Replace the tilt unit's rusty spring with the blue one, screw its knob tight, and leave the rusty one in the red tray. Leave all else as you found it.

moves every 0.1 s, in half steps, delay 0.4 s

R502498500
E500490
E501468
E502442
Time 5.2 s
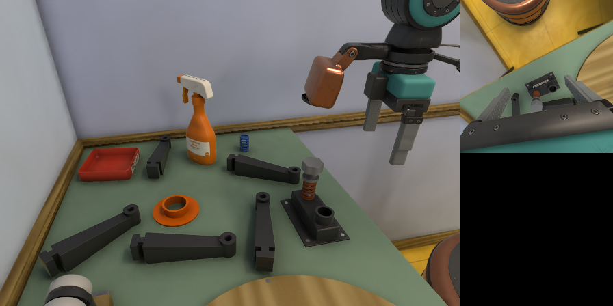C531 R566565365500600500497500400110

E503429
E503439
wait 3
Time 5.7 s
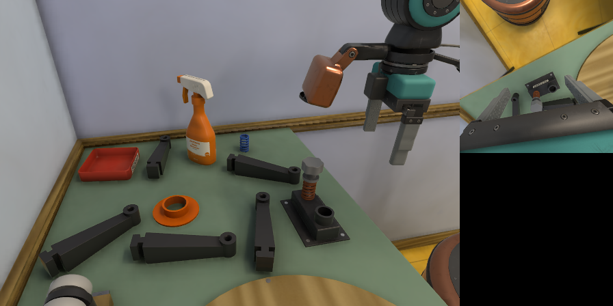C531 R566565365500600500497500400110

hold
hold
hold
hold
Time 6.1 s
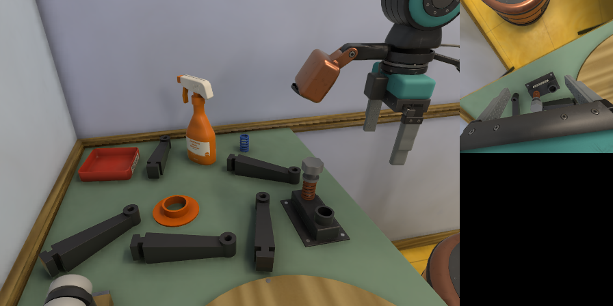C531 R566565365500600500497500400110

E500509
E502532
E504566
E507601
E509630
E510646
E510648
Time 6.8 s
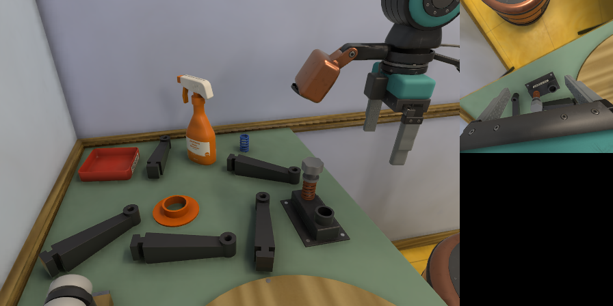C531 R566565365500600500497500400110

E509635
E508608
E505571
hold
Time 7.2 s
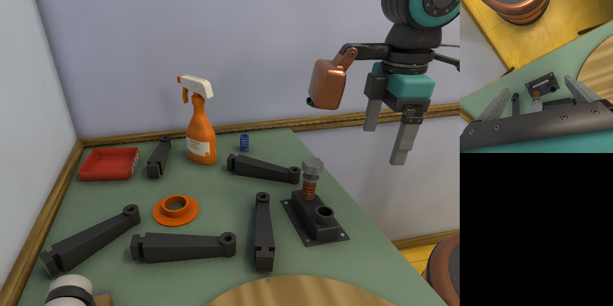C531 R566565365500600500497500400110

hold
hold
hold
hold
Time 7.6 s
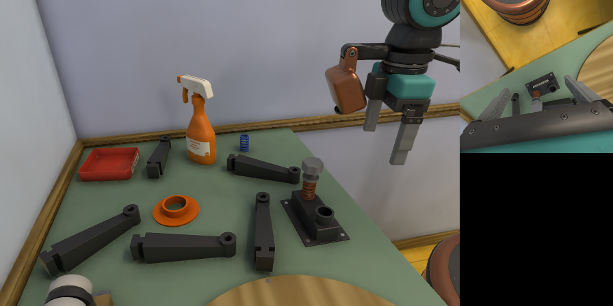C531 R566565365500600500497500400110

hold
R494498502500522500460
R486498504500548500460
R474500507500580500460
R467502510500604500473
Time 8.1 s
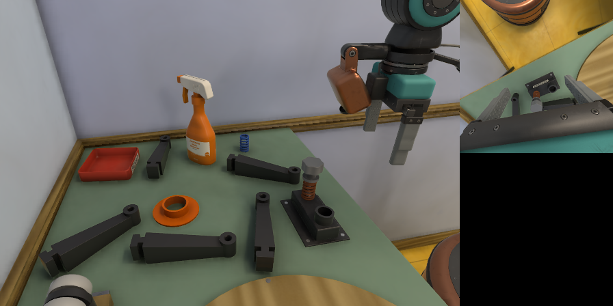C531 R566565365500600500497500400110

R464502511500618500500
R462502512500624500500
R462502511501626502500
R462504509501626501500
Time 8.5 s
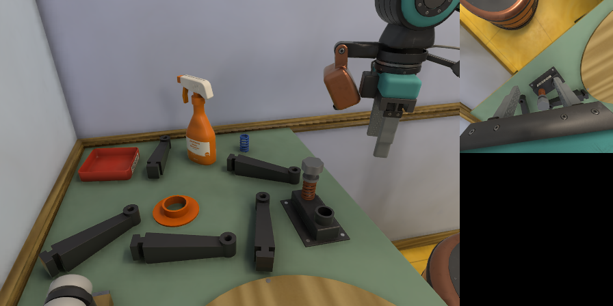C531 R562565367500600500453500412060

R460506510502626501500
R462508510500626500500
R462510510500626500500
R463512511500626500500
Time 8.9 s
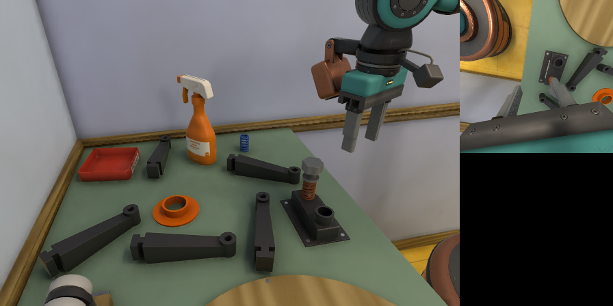C531 R556566368500600500410500456060

R463512511500626500500
R464514512500626500500
R463514511500626500500
R465514510500622500500
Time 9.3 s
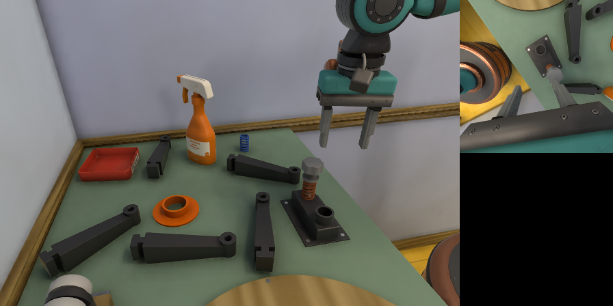C531 R549568370500600500406500535060

R470512508500608500500
R477510506500586500500
R488504503500554500500
R493500502
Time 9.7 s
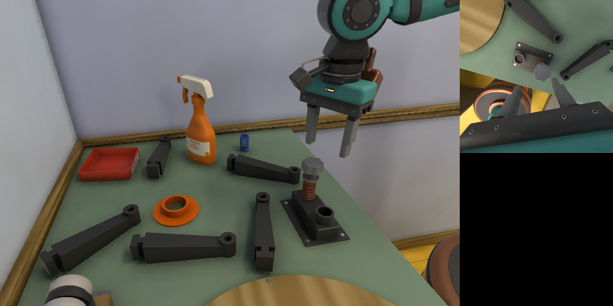C531 R543570372500600500445500583060

hold
hold
hold
hold
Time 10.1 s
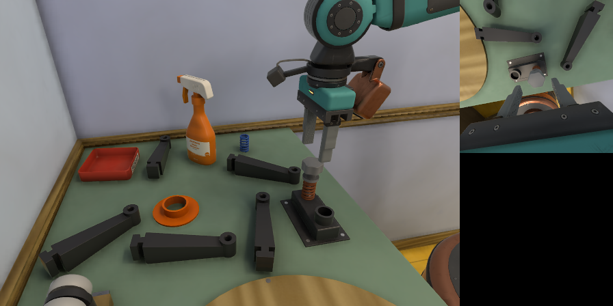C531 R540572373500600500481500598060

hold
R504496499
hold
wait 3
R502510500500500500496
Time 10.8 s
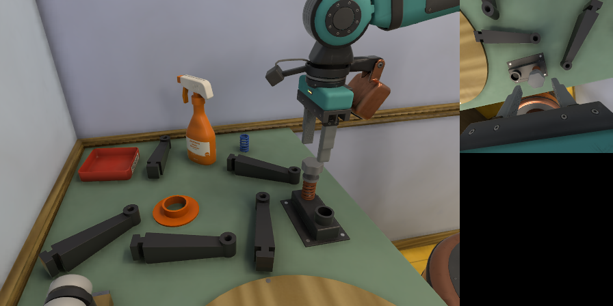C531 R540572372500600500481500598060

R502524500
R500542500
R500554500
R502556500
R502552500
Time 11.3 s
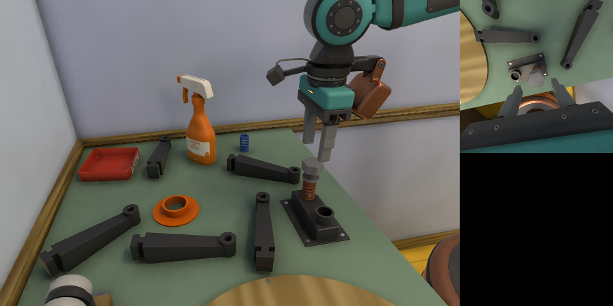C531 R540573373500600500481500598056

R502536500
R502522500
hold
hold
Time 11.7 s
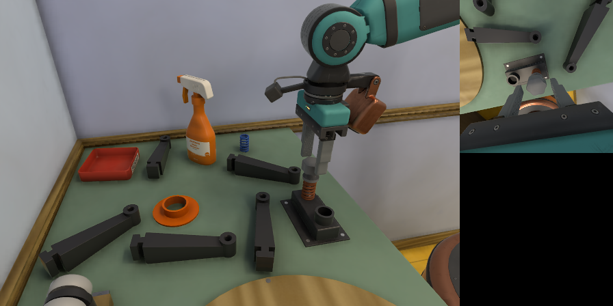C531 R540582373501600500481500598056

hold
R502498498500500500460
R502498498500500500460
R502498498500500500460
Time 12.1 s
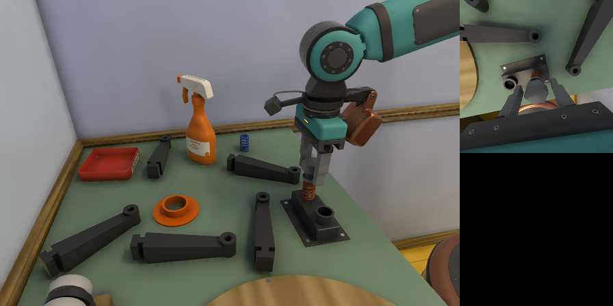C531 R540585373500600500481500598056

R502498500500500500490
R502498500500500500490
R502498500500500500490
hold
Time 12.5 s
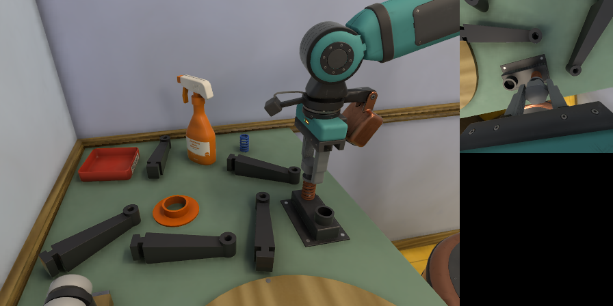C531 R540585373501600500481500598040

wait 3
R500496500500454500500
R500496500500408500500
R500496500500368500500
R501494498500356500500
R501494498500354500500
R501494499500354500500
R502494499500354500500
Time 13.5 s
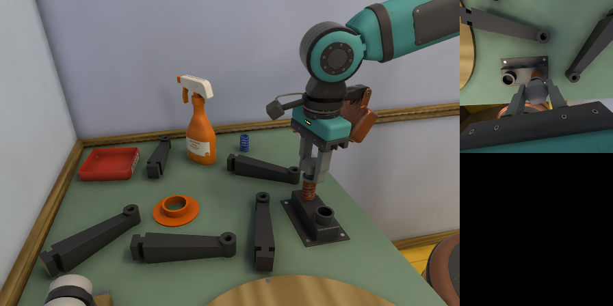C531 R540585373501600500445500584040

R502492499500352500500
R502492500500352500500
R502492498500352500500
R502492499500354500500
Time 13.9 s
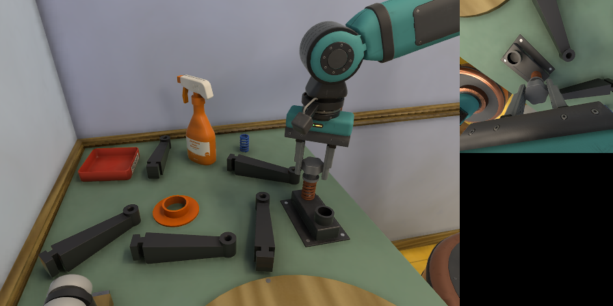C531 R540585373500600500400500506040

R503492499500354500500
R503492500500352500500
R504492499500352500500
R504492498500352500500
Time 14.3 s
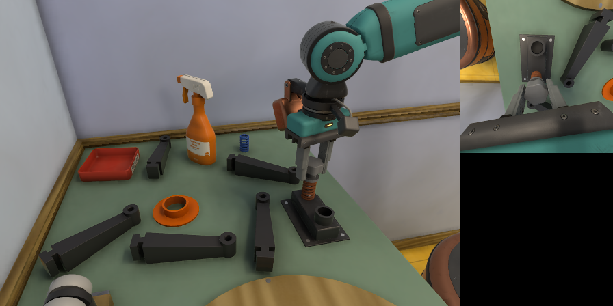C531 R540585373500600500422500438040

R504492499500354500500
R504492500500354500500
R504492501500352500500
R504492500500352500500
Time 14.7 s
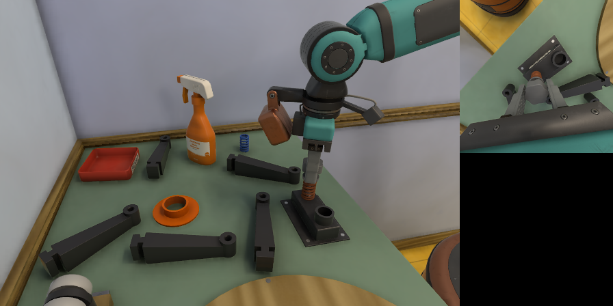C531 R540585373500600500494500400040

R503492499500352500500
R503492500500354500500
R503492501500354500500
R503492501500354500500
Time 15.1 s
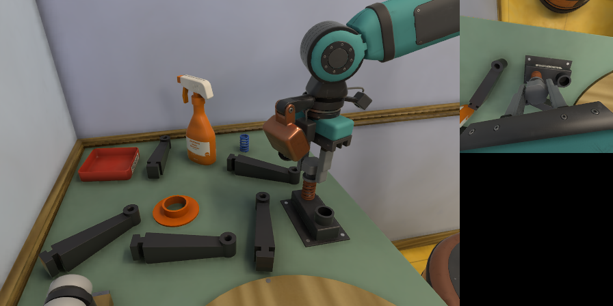C531 R540585372500600500577500436040

R502492502500354500500
R502492500500354500500
R502492500500354500500
R502492501500354500500
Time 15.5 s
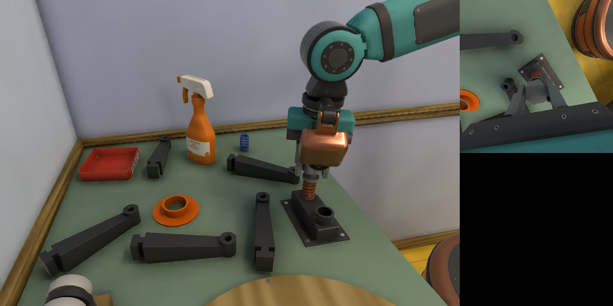C531 R540585372500600500599500514040

R502492501500360500500
R501492502500400500500
R502492499500444500500
hold
